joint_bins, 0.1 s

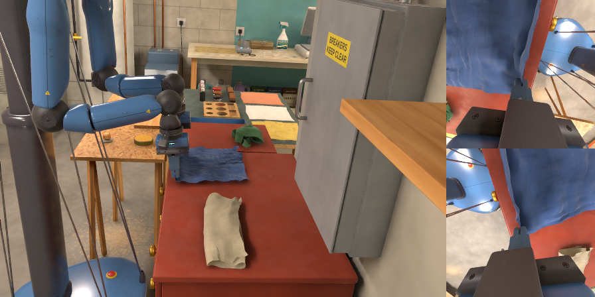R joints -8 -13 116 -1 -97 -81, 371 -179 957, 10 -1 -99, 99 -1 10, 2. L joints -35 -4 107 -3 -99 -56, 373 25 957, 9 0 -100, -100 1 -9, 2. Torso joints 844. Base. Camera 418 -1292 1530, 8 91 -40, 100 -6 6

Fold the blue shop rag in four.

128 130 127 128 127 128 0 129 129 127 128 127 127 1 128 128 128 128
